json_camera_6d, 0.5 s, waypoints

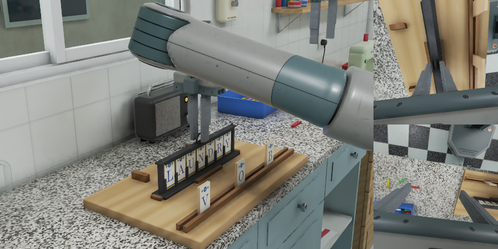R 414 -266 1438, 2 95 30, -58 26 -77, 128. L 33 29 1224, 2 95 31, 81 17 -56, 22. Base. Camera 531, -2 -95 -30
{"right": {"position": [0.414, -0.266, 1.438], "rotation": [0.815, 0.161, -0.556, -0.579, 0.257, -0.774], "gripper": 0.128}, "left": {"position": [0.033, 0.029, 1.224], "rotation": [0.582, -0.262, 0.770, 0.813, 0.166, -0.558], "gripper": 0.022}, "base": [0.000, 0.000, 0.000]}

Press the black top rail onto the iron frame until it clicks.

{"right": {"position": [0.413, -0.266, 1.438], "rotation": [0.815, 0.160, -0.556, -0.579, 0.257, -0.774], "gripper": 0.128}, "left": {"position": [0.038, -0.013, 1.206], "rotation": [0.582, -0.260, 0.770, 0.813, 0.164, -0.559], "gripper": 0.022}, "base": [0.000, 0.000, -0.001]}
